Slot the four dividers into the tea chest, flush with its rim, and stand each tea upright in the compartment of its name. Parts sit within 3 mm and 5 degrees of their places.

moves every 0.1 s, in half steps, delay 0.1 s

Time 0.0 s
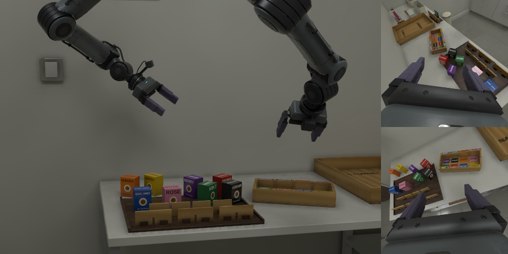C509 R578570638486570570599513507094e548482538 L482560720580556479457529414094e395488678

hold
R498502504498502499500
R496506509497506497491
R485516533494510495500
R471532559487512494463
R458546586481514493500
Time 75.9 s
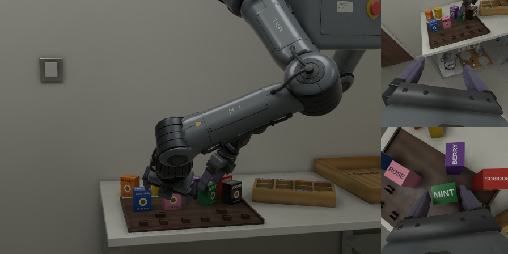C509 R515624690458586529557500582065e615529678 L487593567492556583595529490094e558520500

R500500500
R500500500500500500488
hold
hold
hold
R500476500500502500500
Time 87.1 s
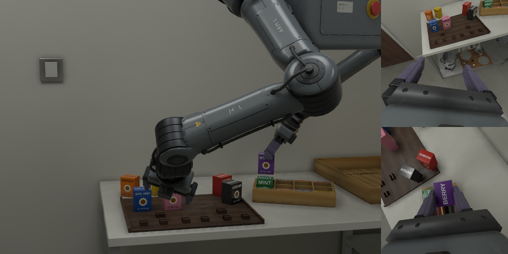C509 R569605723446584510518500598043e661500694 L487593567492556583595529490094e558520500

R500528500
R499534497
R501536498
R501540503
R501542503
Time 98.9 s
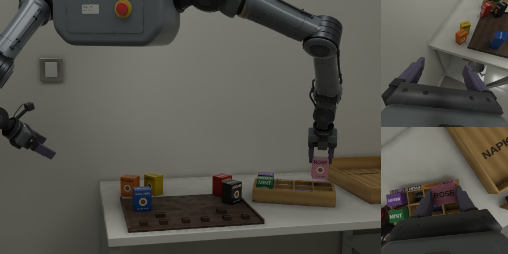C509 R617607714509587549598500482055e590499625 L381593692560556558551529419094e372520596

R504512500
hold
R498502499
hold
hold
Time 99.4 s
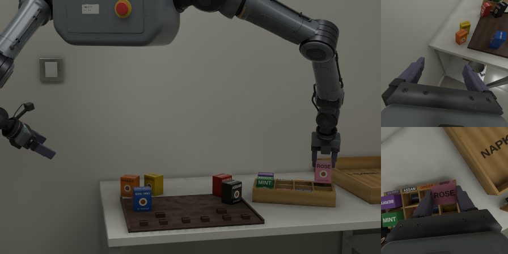C509 R618610714509587549598500481055e589501627 L380593692560556558551529419094e372520596

R500512500
R499526502
R499536502
R501538503
R500540500
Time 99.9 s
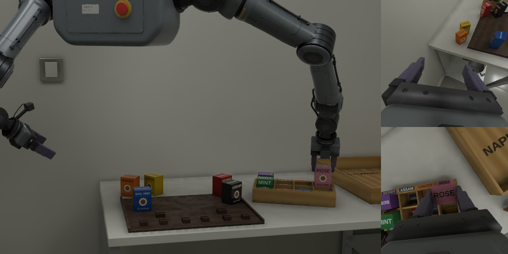C509 R619616714509587549598500481055e586506631 L380593692560556558551529419094e372520596

R500538500
R500530500
R500518500500500500507
R500508500
hold
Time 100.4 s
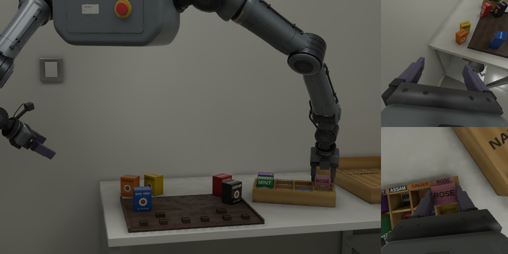C509 R618624714509587549598500481055e582510635 L380593692560556558551529419094e372520596

R500502500
hold
hold
hold
hold
R500474500
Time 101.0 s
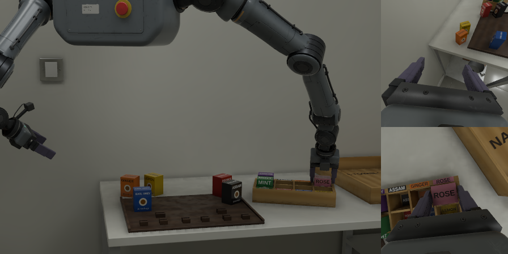C509 R618624714509587549598500481062e582511635 L380593692560556558551529419094e372520596

R498448499
R493436497500496500500
R475442493500494500500
R439462485500492500500
R408482475499492502503
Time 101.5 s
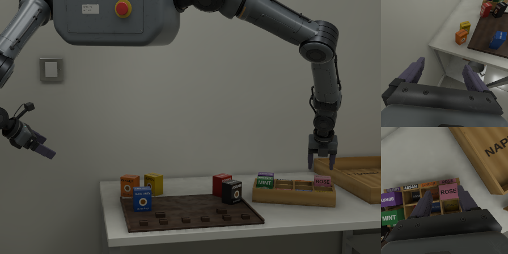C509 R612610712508587549599499485062e590500624 L381593693560556558551529419094e372520596

R394494471499492502500
R394496473500494500500
R394498473500494500500
R394500471500494500500
R394502471500494500500
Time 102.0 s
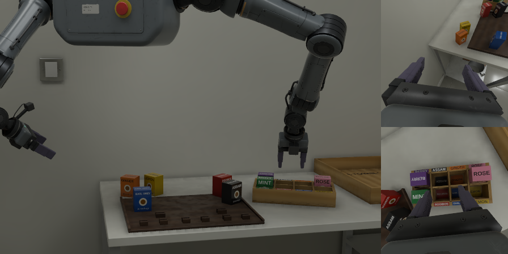C509 R583609705505587549600499491065e591498615 L380593692560556558551529419094e372520596

R394502471499494502500
R394500473499492502500
R394500473500492500500
R393502470500492500500
R393502470500492500503
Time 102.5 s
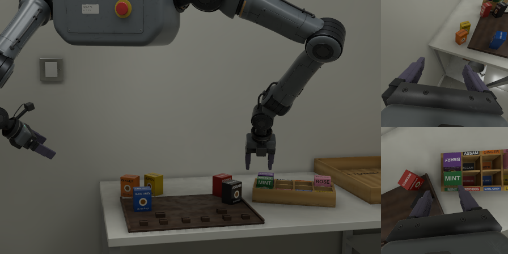C509 R556609698502587549600500497065e590500613 L380593692560556558551529419094e372520596

R396500472500492500500
R396500472500492500500e485530513
R394500471500492500500e482534516
R394500473500492500504
R393500470499494502500
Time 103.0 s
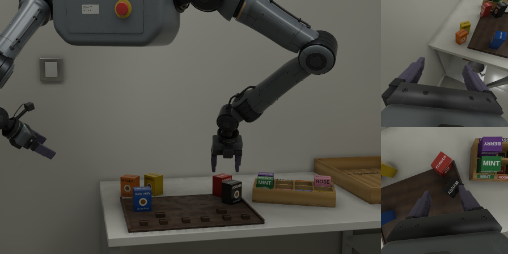C509 R527609690498587549600499505069e586509616 L380593692560556558551529419094e372520596

R393500470499494502500
R394500471500492500500
R394500471500492500500
R394500473500494500500
R395502474500494500500
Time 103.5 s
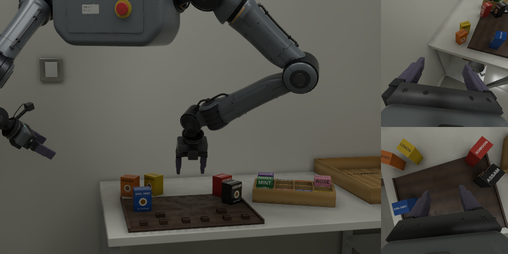C509 R494609682495588548599500512069e573526622 L380593692560556558551529419094e372520596

R394504471500494500500
R394506471500494500503
R398508473500494500500
R406512474500492500500
R433520482500492500500
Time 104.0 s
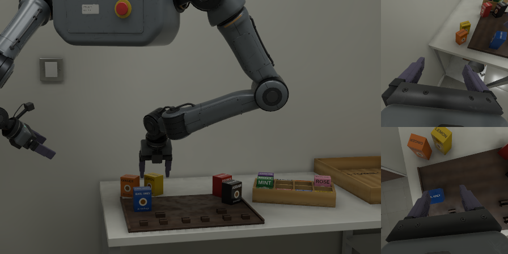C509 R468611675492588547598500517072e557537633 L380593692560556558551529419094e372520596

R463524490500494500500
R485518495500496500500
R496510498
hold
hold
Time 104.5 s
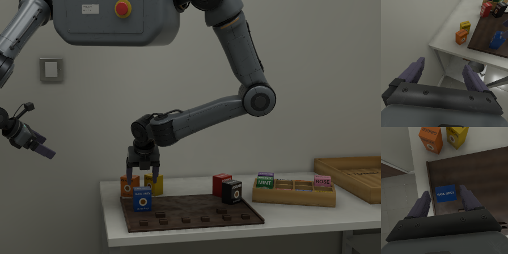C509 R461615673490588547598500521072e548541635 L380593692560556558551529419094e372520596

R500500500
hold
R500504500
R501522498500502500500
R502540496500502500493
R501540498
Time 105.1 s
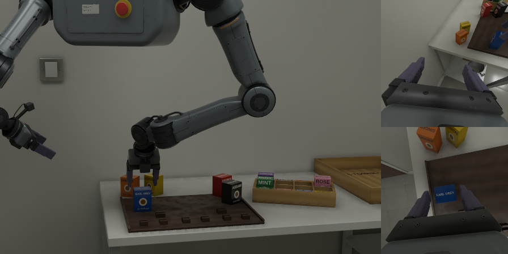C509 R461619673490588547598500521072e548541634 L380593692560556558551529419094e372520596

R500530500
R500518500
hold
hold
R502498501500500500488
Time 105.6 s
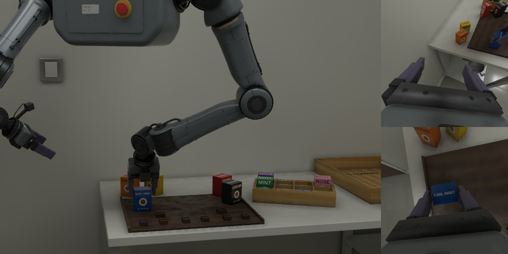C509 R461624672490588547598500521065e546543632 L380593692560556558551529419094e372520596

hold
R500500500
hold
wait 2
R502472501500502500500
R507444503500504500500
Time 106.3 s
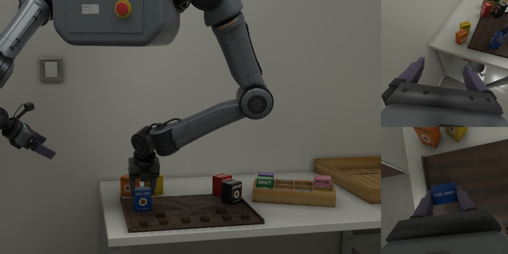C509 R461622672491588547598500520055e547542633 L380593692560556558551529419094e372520596

R526428514500508500500
R550422525500510500500e546472515
R573434533500510500500e564466490
R587454540500510500500
R596472544500510500500
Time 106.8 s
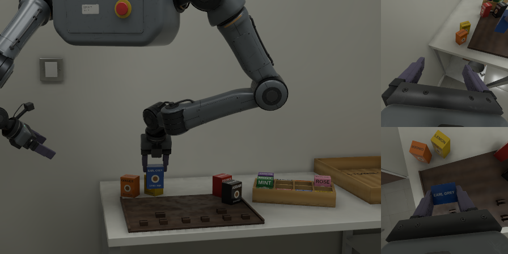C509 R476604680494588547599500512055e561534631 L380593692560556558551529419094e372520596

R599482543502508501500
R602490541502506501500
R604496537500506500500
R606500533500506500500
R604500532500508500500
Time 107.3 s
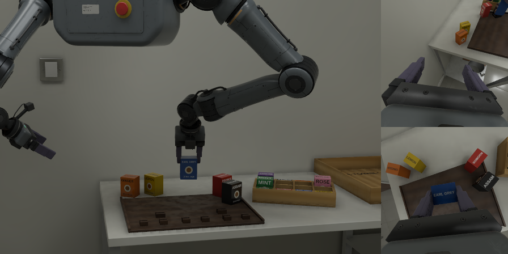C509 R505601690497587548600500505055e576522615 L380593692560556558551529419094e372520596

R605500531500508500500
R605500531500506500500
R606500527498506499500
R605500524500508500500
R607500521500508500500
